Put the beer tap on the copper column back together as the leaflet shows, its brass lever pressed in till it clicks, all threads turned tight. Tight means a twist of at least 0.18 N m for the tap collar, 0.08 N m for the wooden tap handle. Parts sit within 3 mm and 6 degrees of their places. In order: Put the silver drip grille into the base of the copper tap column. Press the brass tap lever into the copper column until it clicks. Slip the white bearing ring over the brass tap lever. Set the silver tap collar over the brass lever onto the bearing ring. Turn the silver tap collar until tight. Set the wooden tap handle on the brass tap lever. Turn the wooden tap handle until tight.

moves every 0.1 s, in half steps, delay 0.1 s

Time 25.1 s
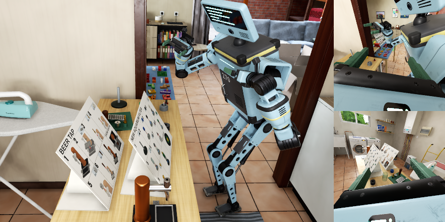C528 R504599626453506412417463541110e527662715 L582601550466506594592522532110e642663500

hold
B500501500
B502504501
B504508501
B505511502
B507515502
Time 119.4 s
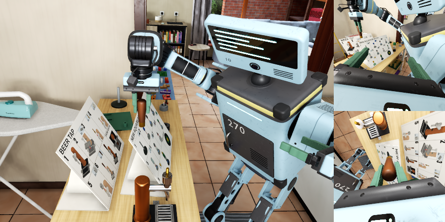C528 R483605437499600500400499492031e491574509 L591601402440506580579522558110e662663372

R558514410500462500500
R560522413498462499500
R558530417498464499500
R554540426500466500500
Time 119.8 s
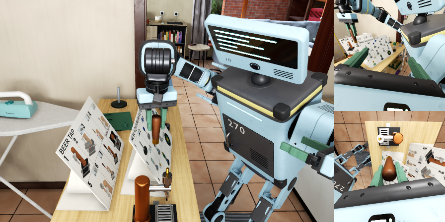C528 R496610417500600500407500463031e500577491 L591601402440506580579522558110e662663372

R549544437500470500500
R532542459498482499500
R515532483498494499500
R505518497
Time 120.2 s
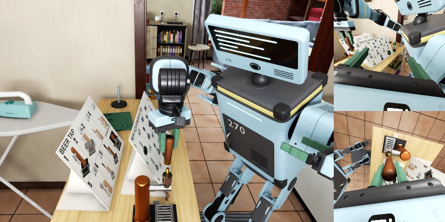C528 R504619408500600500413500450031e504582483 L591601402440506579579522558110e662663372

hold
hold
hold
R498506499
R498514499
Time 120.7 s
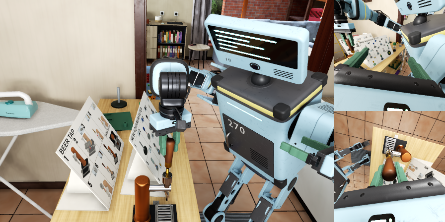C528 R504620408500600500413500450031e503582483 L591601402440506579579522558110e662663372

R498518499
R500514500
hold
hold
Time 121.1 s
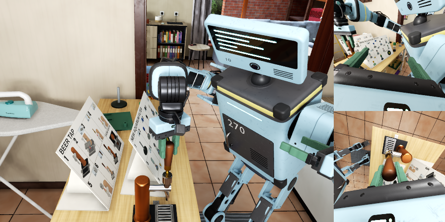C528 R504622408500600499413500450031e502584483 L591601402440506579579522558110e662663372

hold
R498502499498524499500
R499502498498554499500
R499502498500580500500
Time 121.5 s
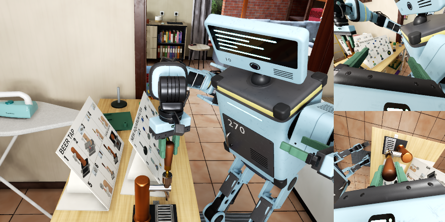C528 R503622408500600499408500462031e502583484 L591601402440506579579522558110e662663372

R498504499500598500500e506482500
R498504499500606500500
R498504499502608501500
R498504499502608501500
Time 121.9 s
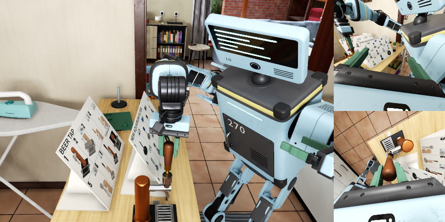C528 R504622408500600499406501534031e503580484 L591601402440506579579522558110e662663372

R498504499502608501500
R498504499502608501500
R498504499502608501500
R498504499502608501500
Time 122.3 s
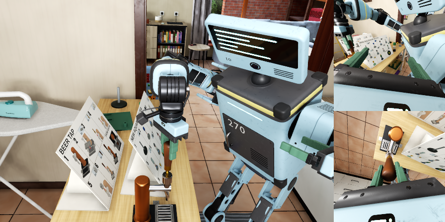C528 R504622408500600499470501595031e505577485 L591601402440506579579522558110e662663372

R498504499502608501500
R498504501502608501500
R498504501502608501500
R498504501502608501500
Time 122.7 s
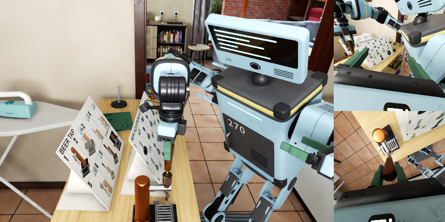C528 R504622408500600499540501592031e506575485 L591601402440506579579522558110e662663372

R498504501502604501500e515484500
R498504501502586501500
R498504501502564501500
R498504501500536500500
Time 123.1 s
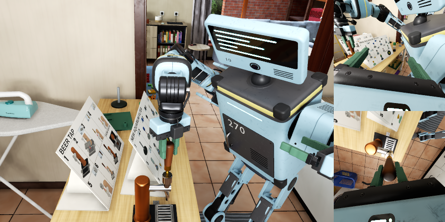C528 R504622408500600499592501540031e509572485 L591601402440506579579522558110e662663372

R498504501500512500500
hold
hold
R500500500
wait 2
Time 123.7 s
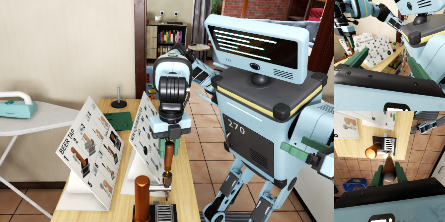C528 R504622408500600499594501534031e509571485 L591601402440506580579522558110e662663372

hold
R498502501500476500510
R498504501501448498500
R498504501501424498500
R500500500500406500500
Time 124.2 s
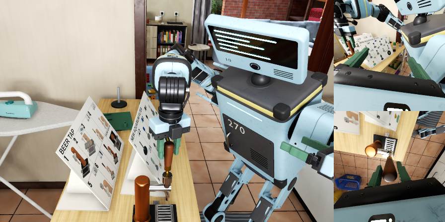C528 R503623408500600499582500558041e508573485 L591601402440506579579522558110e662663372

R502500501500398500500
R500500500500396500500
R500500500500394500500
R500500500500396500500
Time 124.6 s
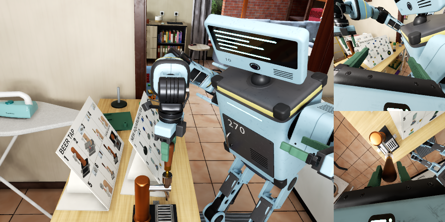C528 R503623408500600500518500598041e505577485 L591601402440506579579522558110e662663372

R500500500500396500500
R501500498498396499500
R500500500498396499500
R500502500500396500500e496508499
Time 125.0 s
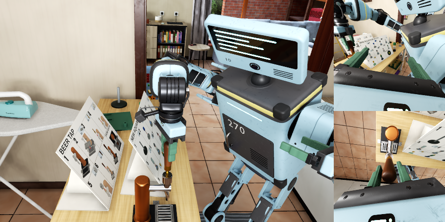C528 R503623408500600499434501576041e503580484 L591601402440506579579522558110e662663372

R500500500500396500500
R500500500500396500500
R500500500500394500500
R500500500500396500500
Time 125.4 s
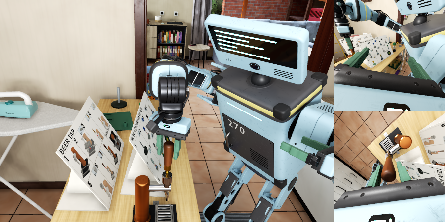C528 R503623408500600499400500505041e502582484 L591601402440506579579522558110e662663372

R500500500500396500500
R500502500500396500500
R500500500500396500500
R500500500501396498500
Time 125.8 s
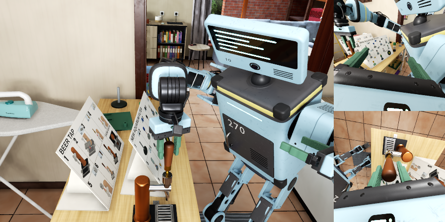C528 R503623408500600499420499440041e501585483 L591601402440506579579522558110e662663372

R500500500501396498500e500504500
R501500498500396500500
R501500498500396500500
R502500501500396500500
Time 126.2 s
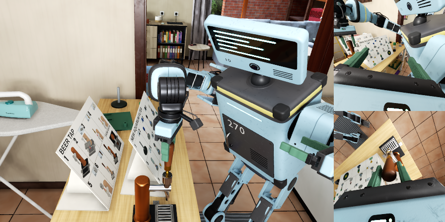C528 R503623408500600499486499401041e501586483 L591601402440506579579522558110e662663371

R500500500500396500500
R500500500500396500500
R500502500500396500500
R500500500500398500500
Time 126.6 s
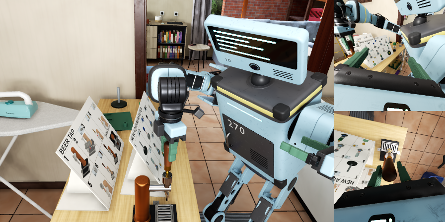C528 R503623408500600499561500421041e501588482 L591601402440506579579522558110e662663371

R500500500500414500500
R500500500500442500485
R500500500500492500500
R500500500500540500500
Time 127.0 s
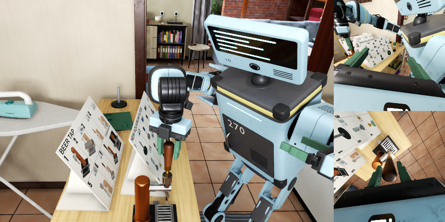C528 R503623408500600499592500460031e500589482 L591601402440506579579522558110e662663371

R500500500500576500500
R500500500500596500500
R500500500500604500500e501488502
R500500500500606500500
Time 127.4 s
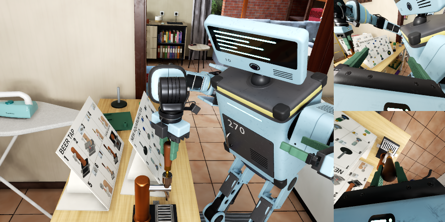C528 R503623408500600499556500417031e501588483 L591601402440506579579522558110e662663372

R500500500500606500500
R500500500500606500500
R500500500500608500500
R500500500500608500500
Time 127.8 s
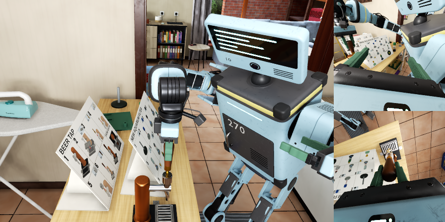C528 R503623408500600499478499402031e501586483 L591601402440506580579522558110e662663372

R500500500500606500500e503488503
R500500500500606500500
R500500500500608500500
R498500499500606500500
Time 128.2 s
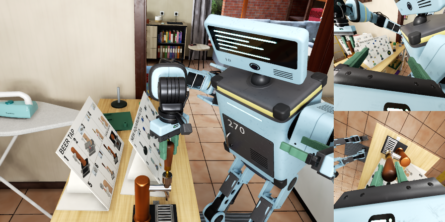C528 R503623408500600499409500458031e502584484 L591601402440506579579522558110e662663372

R498502499500606500500
R498502499500606500500
R498502499502606501500e510482503
R498502499502606501500
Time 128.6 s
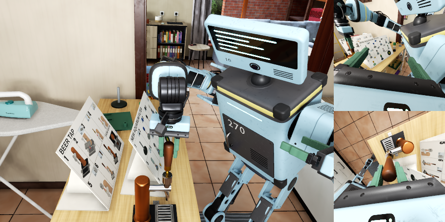C528 R504623408500600499407501536031e503581484 L591601402440506579579522558110e662663372

R498502499500608500500
R498502499502608501500
R498502499502606501500
R498502499502606501500
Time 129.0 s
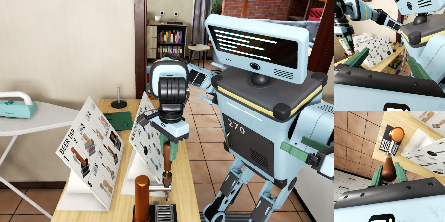C528 R504623408500600499462501593031e504578485 L591601402440506580579522558110e662663372

R498502499502606501500
R498502501502606501500
R498502501502606501500
R498502501502606501500
